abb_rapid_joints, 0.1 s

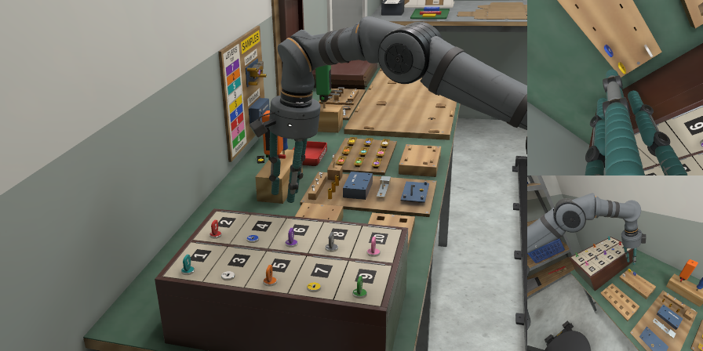R joints -34 55 62 44 -19 80 40, 702 -87 149, 14 1 -99, -99 -10 -14, 35. Torso joints 791. Base. Camera 315 1107 755, 31 -85 -41, -95 -32 -6
MoveAbsJ [-34.1,54.7,61.5,43.8,-19.1,79.7,39.9], vmax, fine, tool0;
g_MoveTo 35.0;
Set_torso [790.9];
Set_base [0.0,0.0,0.0];

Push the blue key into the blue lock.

MoveAbsJ [-34.2,57.4,67.4,41.1,-16.3,74.1,42.7], vmax, fine, tool0;
Set_torso [788.6];
